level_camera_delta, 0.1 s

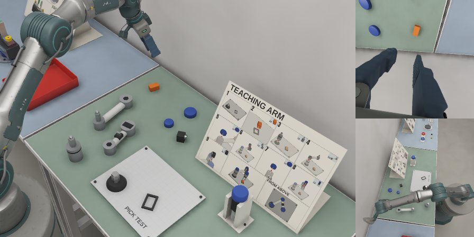R -103 934 1331, 32 94 14, -44 2 90, 42. Base. Camera 1134, 0 70 71, 100 0 0

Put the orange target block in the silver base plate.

R500519500 B500500500
